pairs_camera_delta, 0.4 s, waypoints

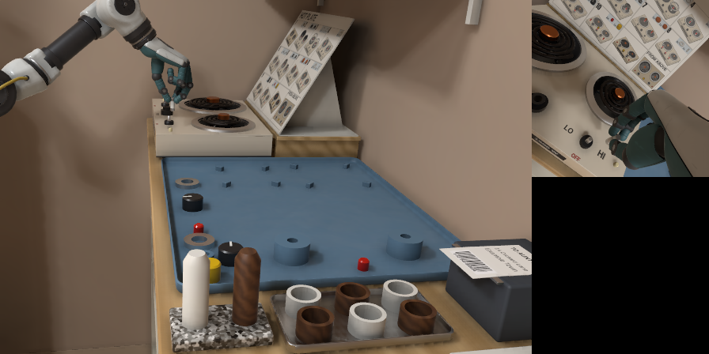R -212 -181 1248, -2 94 34, 94 -10 31, 2, tips 15 38 124, 24 54 125, 6 56 125, -10 42 60, -21 41 54. Base. Camera 369, 6 -95 -32

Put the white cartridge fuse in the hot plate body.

position x=-25 y=-41 z=+86 rotation rx=+2.3 ry=-16.5 rz=-5.8 grip=-2 thumb thumb_x=+0 thumb_y=+4 thumb_z=-1 index index_x=-1 index_y=-2 index_z=-1 middle middle_x=+0 middle_y=-2 middle_z=-1 ring ring_x=+0 ring_y=+0 ring_z=+0 little little_x=+0 little_y=+0 little_z=+0 | base forward=+0 left=+0 turn_left=+0.0
